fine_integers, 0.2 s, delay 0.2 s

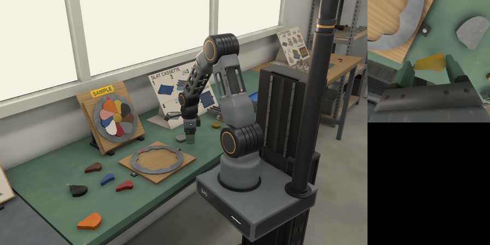R 29 -364 69, -1 0 -100, -51 -86 1, 71. Base. Camera 753 708 755, -49 -76 -43, -84 55 -2
2859,-36367,6860,30251,-8338,-203,7086,0,0,0

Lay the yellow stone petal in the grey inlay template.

14017,-39970,6776,31274,-1898,-32,5200,17,-1,-2
